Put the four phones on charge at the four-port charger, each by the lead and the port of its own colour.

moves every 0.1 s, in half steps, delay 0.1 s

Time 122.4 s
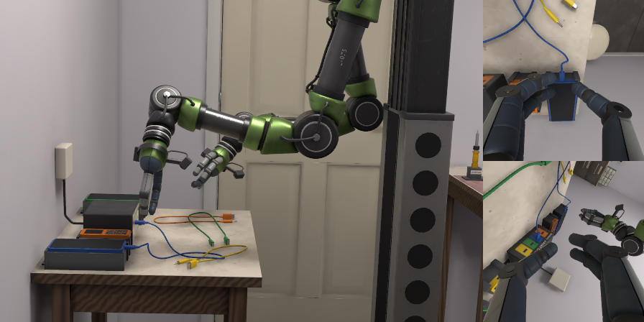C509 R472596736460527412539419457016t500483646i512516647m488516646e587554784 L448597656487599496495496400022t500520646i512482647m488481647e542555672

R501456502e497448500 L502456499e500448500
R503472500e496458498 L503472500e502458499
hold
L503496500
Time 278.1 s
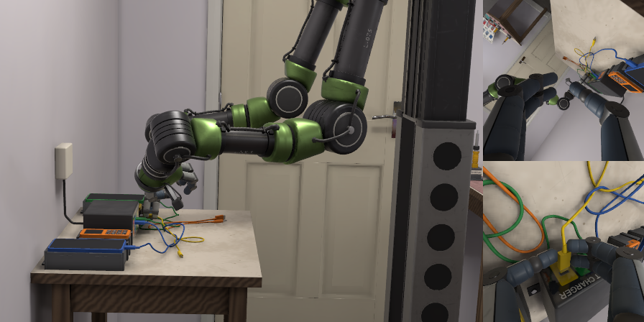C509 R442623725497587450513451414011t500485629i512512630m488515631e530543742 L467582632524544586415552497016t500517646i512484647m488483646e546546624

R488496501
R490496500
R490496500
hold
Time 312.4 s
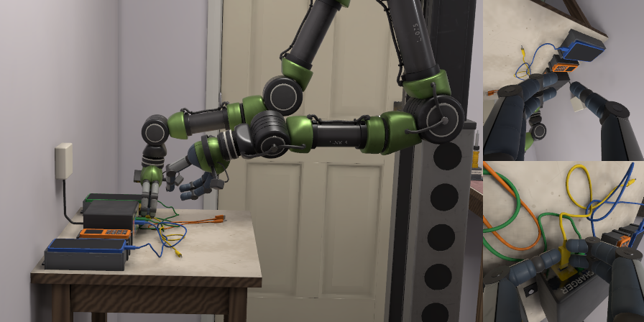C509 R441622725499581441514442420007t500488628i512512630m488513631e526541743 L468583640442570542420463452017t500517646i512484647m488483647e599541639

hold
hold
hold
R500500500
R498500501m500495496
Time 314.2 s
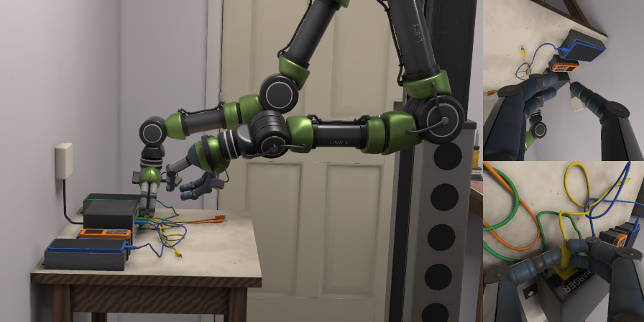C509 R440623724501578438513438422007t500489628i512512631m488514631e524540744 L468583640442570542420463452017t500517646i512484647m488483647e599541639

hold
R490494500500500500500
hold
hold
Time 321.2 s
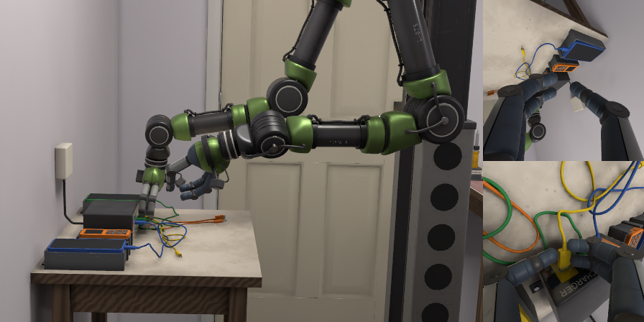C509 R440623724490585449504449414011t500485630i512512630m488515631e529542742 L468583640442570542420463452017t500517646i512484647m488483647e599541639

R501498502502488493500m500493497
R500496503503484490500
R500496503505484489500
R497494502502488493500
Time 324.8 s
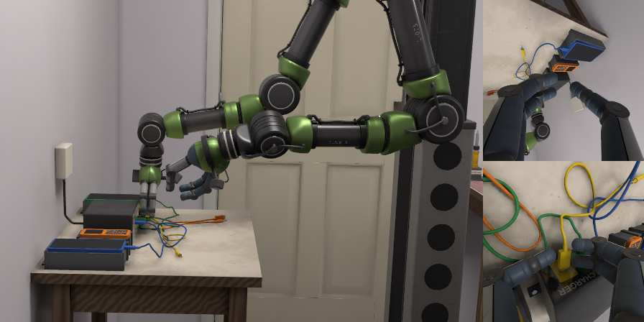C509 R441623724501587451507451413019t500482629i512518631m488518630e524540741 L468583640442570542420463452017t500517646i512484647m488483647e599541639

R519498499
R512498499500504497500
hold
hold
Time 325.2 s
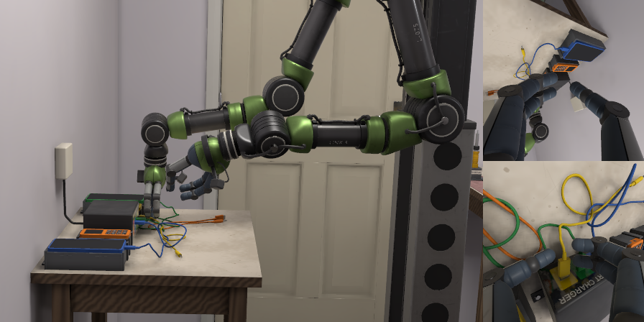C509 R444623724501588452503452412020t500481630i512518631m488518630e527542741 L468583640442570542420463452017t500517646i512484647m488483647e599541639

hold
R500500497491512504500
R501502494484522509500t500504500i500495500m500496501
R501502494486522508500t500505500
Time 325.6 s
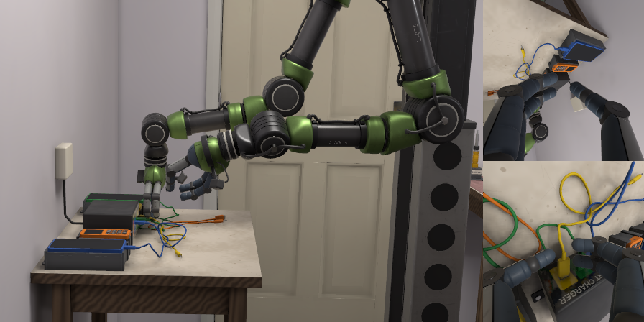C509 R444623723499586449500449414020t500481630i512518631m488518630e527542741 L467583640442570542420463452017t500517646i512484647m488483647e599541639

Rt500505500i500494500m500496501
Rt500505500i500494500m500495500
R500500500498502501500t500505500i500494500m500495500
Rt500505500i500494500m500498500
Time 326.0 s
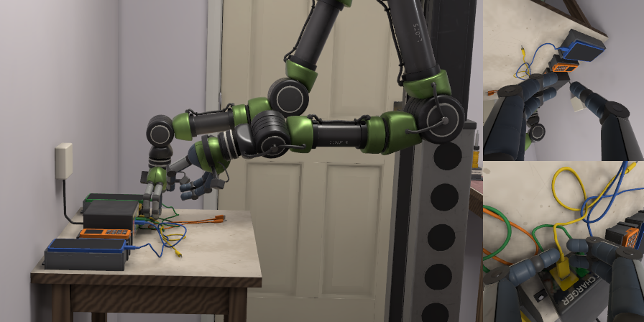C509 R444623723493584446495445416008t500487630i512511631m488513631e530543742 L468583640442570542420463452017t500517646i512484647m488483647e599541639

Rt500500499i500494500m500501500
Rt500499499i500494499
Ri500494499
Rt500501500i500499500m500499500
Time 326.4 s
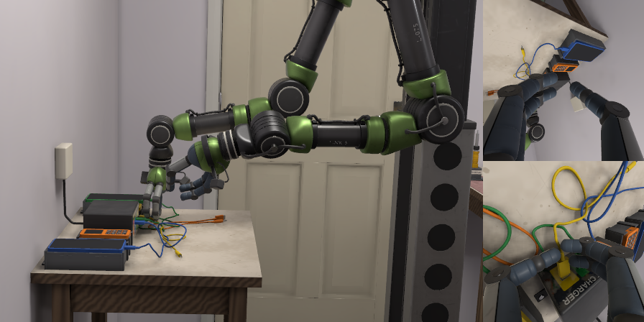C509 R444623723492583445495445417004t500488630i512504631m488513631e530543742 L468583640442570542420463452017t500517646i512484647m488483647e599541639

R502498499t500503499i500500499m500498499
Rt500505497i500499498m500496498
R502498499500498500500
R501498502499490498500t500503498m500497499
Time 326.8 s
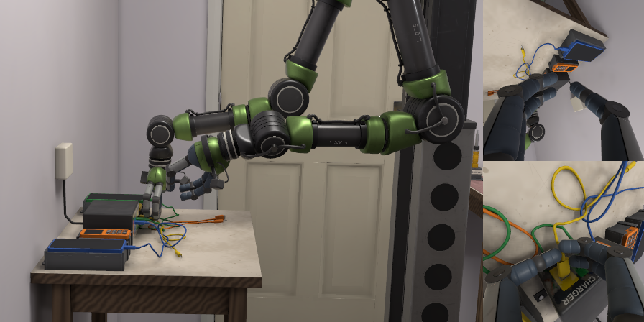C509 R444623723492583445495445417001t500489629i512503629m488513630e530543742 L468583640442570542420463452017t500517646i512484647m488483647e599541639

R502498506499482498500i500499500
R500498510499478496500
R499498508499476496500
R495498506t500502499
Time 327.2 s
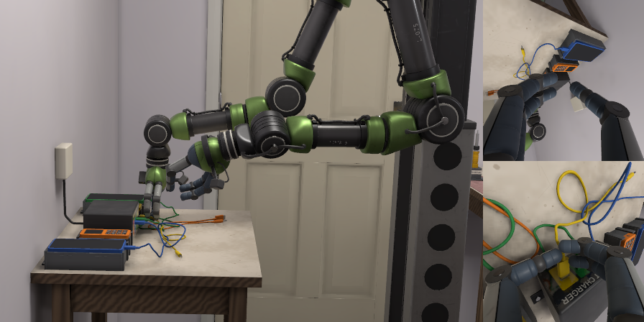C509 R444623724499583444502444417001t500490628i512503630m488513630e528542742 L468583640442570542420463452017t500517646i512484647m488483647e599541639

R492496503
R491496501t500502499
R490496500
R490496500
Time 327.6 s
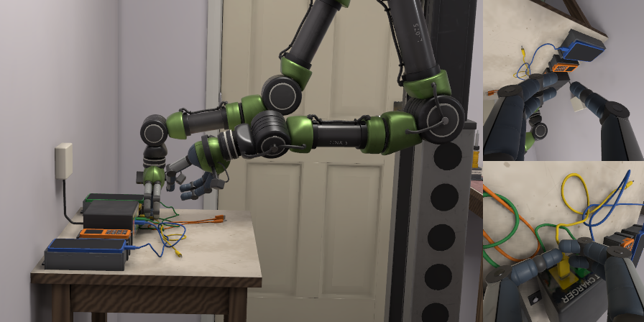C509 R444623724503583444506444417001t500490628i512503630m488513630e525541743 L468583640442570542420463452017t500517646i512484647m488483647e599541639

hold
hold
R490496500
R487494499
R484494499
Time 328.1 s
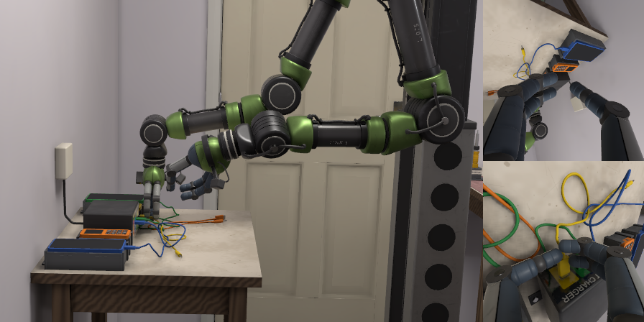C509 R444623724503583444506444417001t500490628i512503630m488513630e525541743 L468583640442570542420463452017t500517646i512484647m488483647e599541639

R480492500
R477492499500498503500
R476490498
R476490498
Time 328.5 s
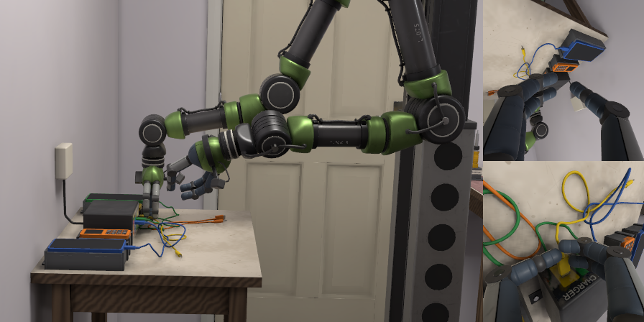C509 R443623725504583444506444417001t500489629i512503630m488513630e524540743 L468583640442570542420463452017t500517646i512484647m488483647e599541639

R475490496
hold
hold
hold
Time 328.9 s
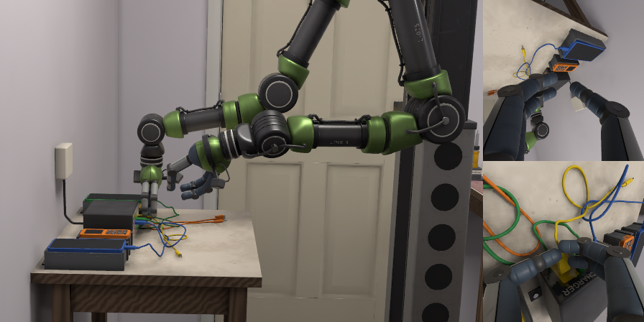C509 R442622725504583444506444417001t500489629i512502630m488512630e523540743 L468583640442570542420462452017t500517646i512484647m488483647e599541639

R481494494
R480492493
R476492490
hold
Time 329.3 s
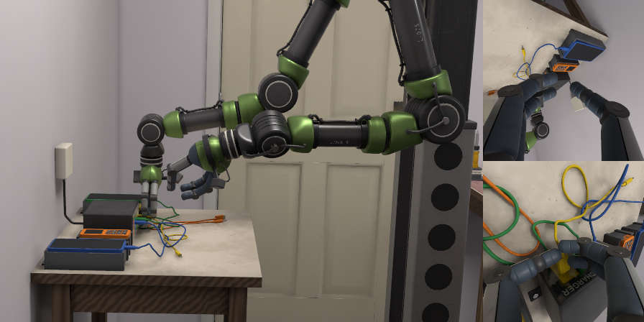C509 R442622725504583444506444417001t500489629i512502630m488512630e523540743 L468583640442570542420462452017t500517646i512484647m488483647e599541639

R476492490
hold
hold
hold
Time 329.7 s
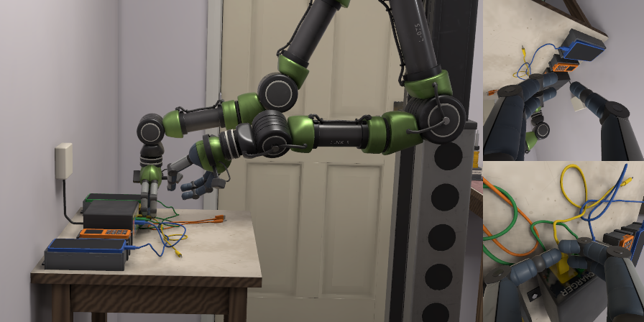C509 R442622724504583444506444417001t500489629i512503630m488511630e522540743 L468583640442570542421462452017t500517646i512484647m488483647e599541639

R488496497501500502500
R498498501500500500500
R500500500t500501499i500503500m500501500
R500500500t500495500i500511501m500504501
Rt500492501i500515501m500507501
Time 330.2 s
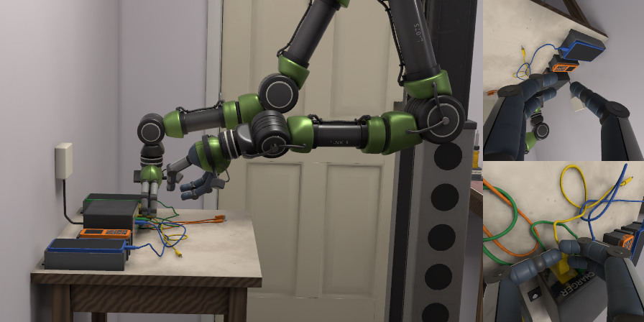C509 R442622724503583444505444417001t500489629i512503630m488512630e523540743 L468583640442570542420463452017t500517646i512484647m488483647e599541639

Rt500491501i500513501m500507501
Rt500493501
Rm500502500
Rt500499500
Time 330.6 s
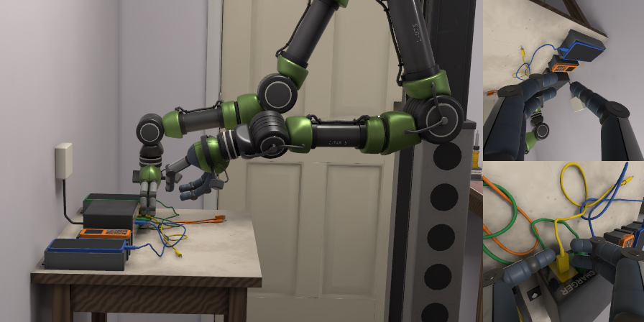C509 R441622724503583444506444417021t500480629i512517631m488518630e523540743 L467583640442570542420463452017t500517646i512484647m488483647e599541639

R504496499t500501500
R508486507
R509476516
R513466521
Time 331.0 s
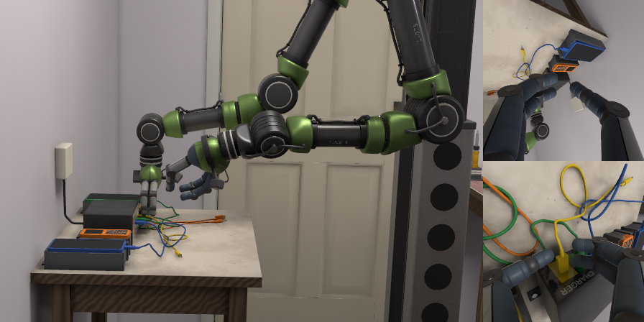C509 R442622724504583444506444417022t500480630i512519631m488519630e524540743 L468583640442570542420463452017t500517646i512484647m488483647e599541639

R515460521
R524450520
R532442516501498502500i500499500
R531442509504486505500t500503499i500497499m500498500
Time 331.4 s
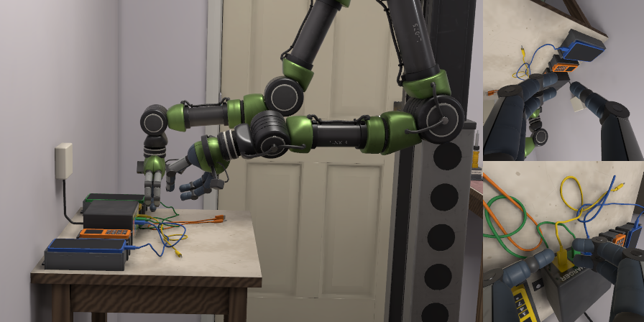C509 R444615728503583444506444417022t500480630i512519631m488519630e528542744 L468583640442570542420463452017t500517646i512484647m488483647e599541639

R530450498507472510500t500502500i500498500
R533460471510450517500t500504498i500497499m500497499
R533468444515434524500t500500501i500501500m500499500
R534480421517422527500i500501500
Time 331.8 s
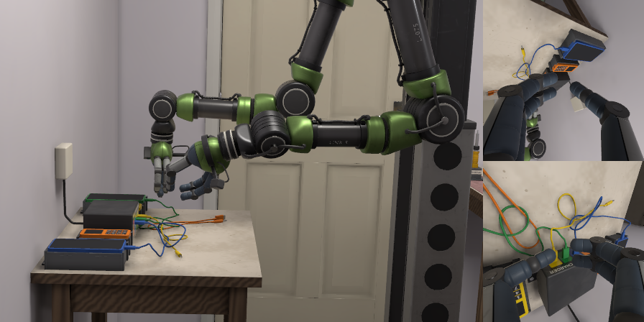C509 R449607728506585448520448417017t500482629i512516631m488517630e536544743 L468583640442570542420463452017t500517646i512484647m488483647e599541639

R531490410518418529500t500499501
R528498406518418529500
R526502404517418530500
R526504404517418530500
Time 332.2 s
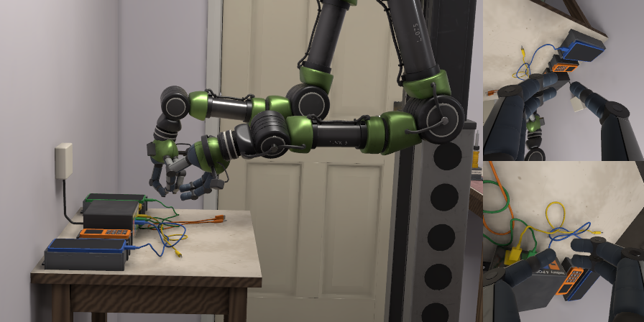C509 R455604714513592463564463432018t500482630i512517631m488517630e543546740 L468583640442570542420463452017t500517646i512484647m488483647e599541639

R528504406517418530500
R528504406517418530500
R528504406517418530500
R528506406518418531500
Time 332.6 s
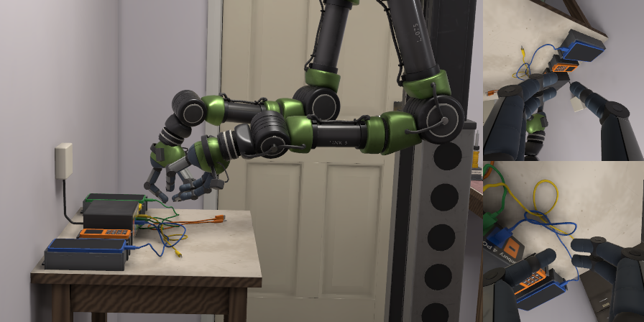C509 R459605698511597479593482469018t500482630i512517631m488517630e549547738 L468583640442570542420463452017t500517646i512484647m488483647e599541639

R527512408517418530500
R525528415517420530500
R523542426514428527500
R516546451510452517500
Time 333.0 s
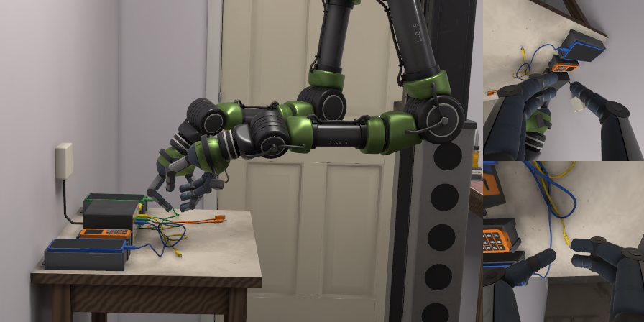C509 R463608683500600494599501516018t500482630i512517631m488517630e552547737 L468583640442570542420463452017t500517646i512484647m488483647e599541639

R510542476504476509500
R502526493
R502514499
hold
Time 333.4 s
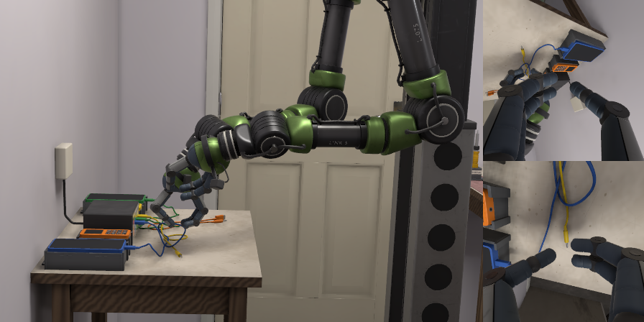C509 R464615676493600498593507537018t500482630i512517631m488517630e552547736 L468583640442570542420463452017t500517646i512484647m488483647e599541639

hold
hold
R502512503500498497500i500499500
R502526503501498494500
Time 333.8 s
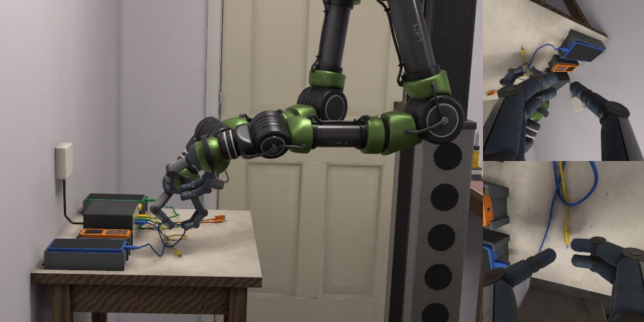C509 R464616676493600498593507537018t500482630i512517631m488517630e552547736 L468583640442570542420463452017t500517646i512484647m488483647e599541639

R504544505502498493500
R502554503502498493500
R502554503502498493500
R501546502
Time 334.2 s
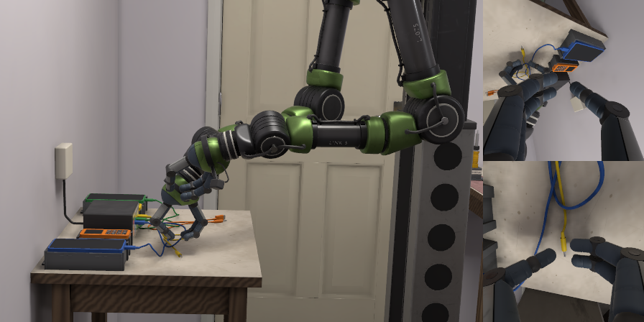C509 R465623677497600499592503538017t500482630i512516630m488517630e550547735 L468583640442570542420463452017t500517646i512484647m488483647e599541639

R502536503
R501530502
R501522502
R503516500
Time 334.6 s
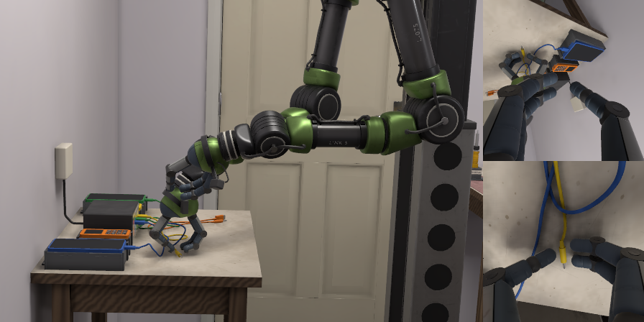C509 R465630677499600499592501539017t500482630i512516630m488517630e547546733 L468583640442570542420463452017t500517646i512484647m488483647e599541639

hold
hold
hold
Rt500504500i500496500m500496500
Rt500505500i500495500m500495500
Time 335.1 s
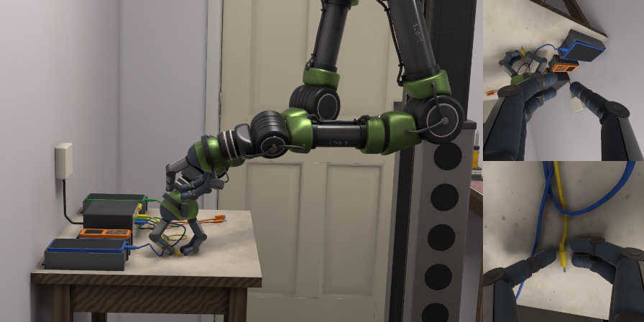C509 R465631677499600499592502539017t500482629i512516630m488517630e547546733 L468583640442570542420463452017t500517646i512484647m488483647e599541639

Ri500495500
Rt500504500i500495500m500495500
Rt500504500i500495500m500495500
Rt500504501i500495500m500495500
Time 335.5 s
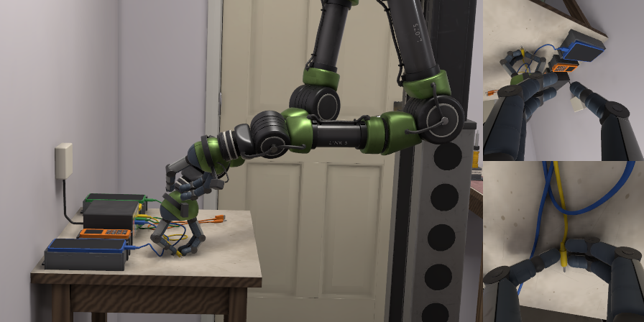C509 R465631677499600499592501539005t500488629i512510631m488511630e547546733 L467583640442570542420463452017t500517646i512484647m488483647e599541639

Rt500499501i500495500m500499500
Rt500501500i500499499m500499499
Rt500503498i500497498m500497498
Rt500504498m500496498
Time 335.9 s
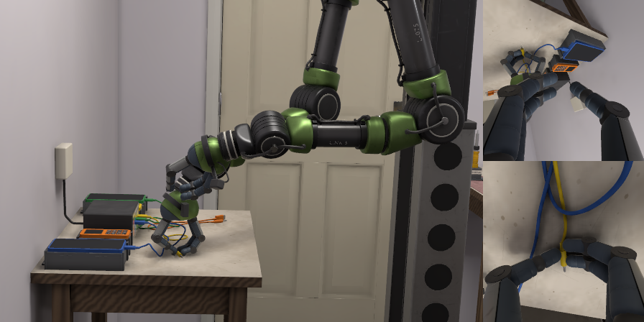C509 R465631677499600499592502539003t500489629i512508631m488510631e547546733 L468583640442570542420463452017t500517646i512484647m488483647e599541639

R501500502
R501496502
R501490502
R500482500
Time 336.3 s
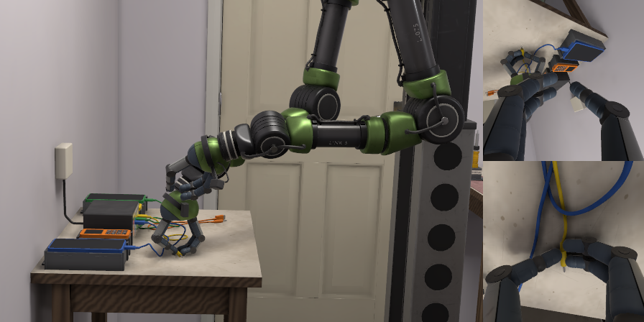C509 R465631677499600499592501539002t500490629i512508631m488509630e547546733 L468583640442570542420463452017t500517646i512484647m488483647e599541639

R500474500
R500466500
R503462500
R502470499
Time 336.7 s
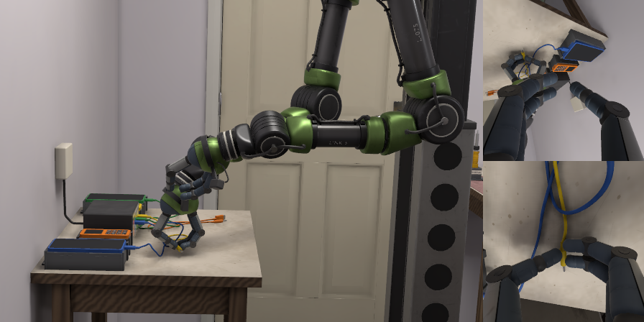C509 R465627677499600499592501539001t500490629i512508631m488509630e548547734 L467583640442570542420463452017t500517646i512484647m488483647e599541639

R503482500
hold
hold
hold
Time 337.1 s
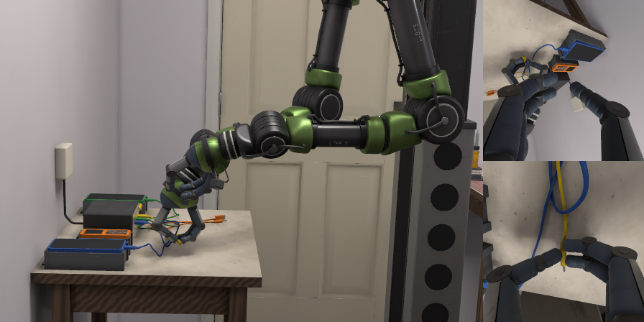C509 R465624677499600499592501539001t500490629i512508631m488509630e549547734 L467583640442570542420463452017t500517646i512484647m488483647e599541639

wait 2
R501490502500502503500
R501476502499504506500
R498454507499508508500
R489438513497512512500
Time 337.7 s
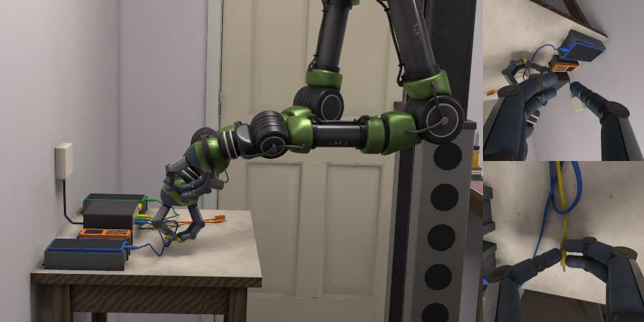C509 R465622677497600499593503537001t500490629i512508631m488509630e549547735 L467583640442570542420463452017t500517646i512484647m488483647e599541639

R474436526497516517500
R461444541497518517500
R449460552497518517500
R441472558496518518500
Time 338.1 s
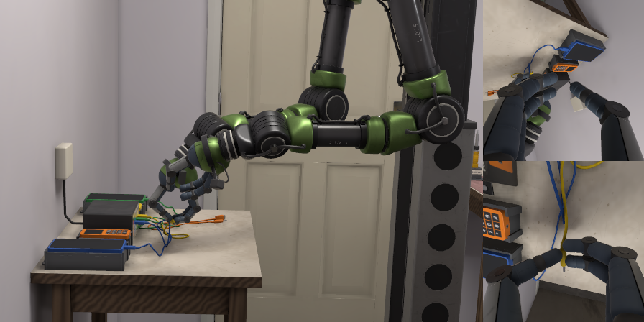C509 R460612682488599498595512529001t500490629i512508631m488509630e553547737 L468583640442570542420463452017t500517646i512484647m488483647e599541639

R438482560497516520500
R436486562497516520500
R439488562499516518500
R439488562499518518500
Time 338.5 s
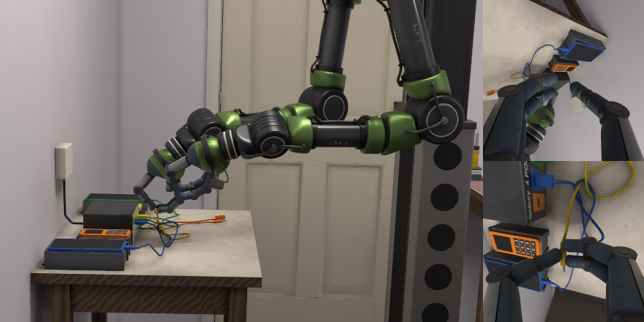C509 R448609692477597497596523519001t500490629i512508631m488509630e553547739 L467583640442570542420463452017t500517646i512484647m488483647e599541639

R441492558499516518500
R445496553497516517500
R456506542498512511500
R468512531499508508500
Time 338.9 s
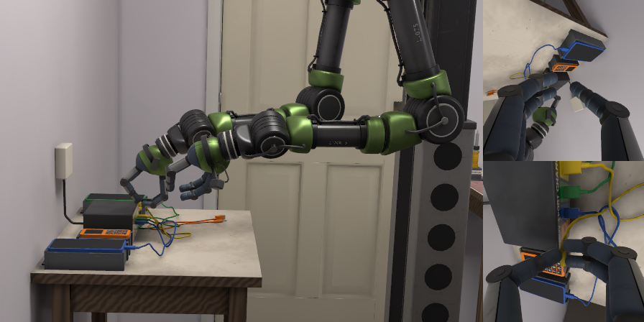C509 R438608702468595499594532509001t500490629i512508631m488509630e551547739 L467583640442570542420463452017t500517646i512484647m488483647e599541639

R483516520
R493514510
hold
hold
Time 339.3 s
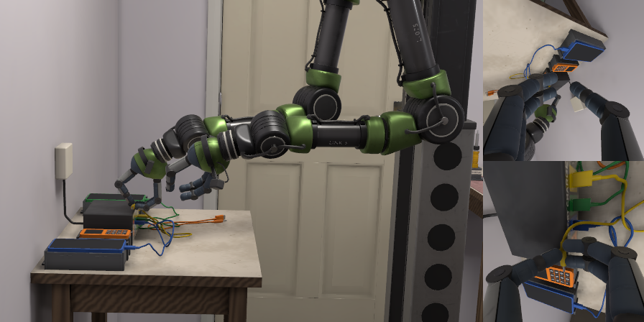C509 R434610705466594499594534507001t500490629i512508631m488509630e549547738 L468583640442570542420463452017t500517646i512484647m488483647e599541639

R503500500
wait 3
R502504499
R502508499500498500500m500498499
R502508499t500502499i500498499
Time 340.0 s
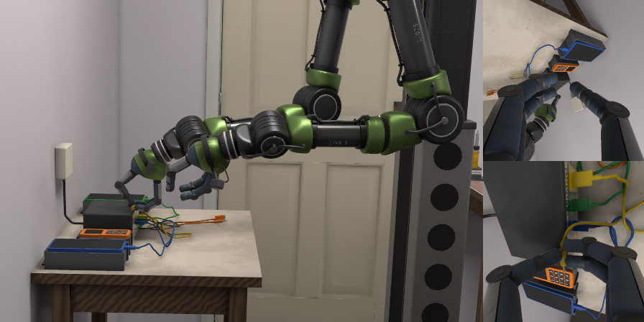C509 R434611705466594499594534507001t500490629i512508631m488509630e549547738 L468583640442570542420463452017t500517646i512484647m488483647e599541639

R500506500
R500504503
R500506503i500499499
R500508503
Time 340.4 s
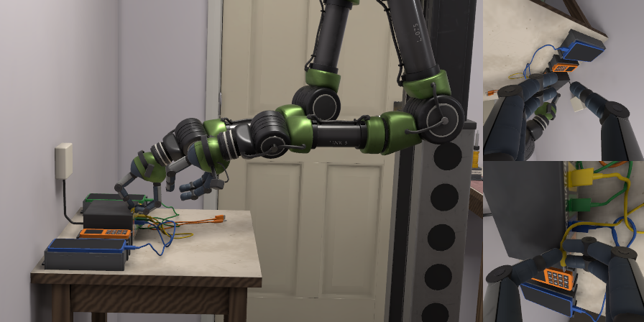C509 R434612705466594499594534508001t500490629i512508631m488509630e548547738 L468583640442570542420463452017t500517646i512484647m488483647e599541639

R500508503t500501500m500499500
R500508503
hold
hold
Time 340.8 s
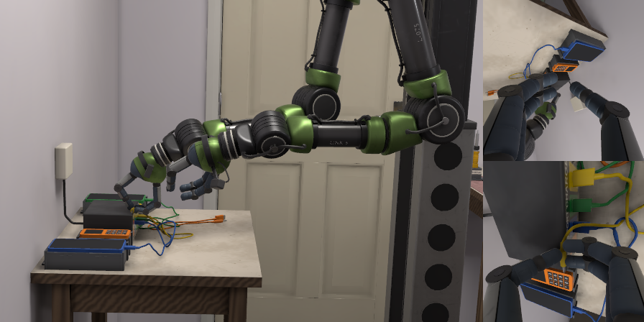C509 R434613705465594499593535508001t500490629i512508630m488509630e548547738 L468583640442570542420463452017t500517646i512484647m488483647e599541639

R501506502t500502499i500498500m500498500
R501504502t500503499
Rt500502499i500499500m500499500
Rt500499500i500502500m500502500
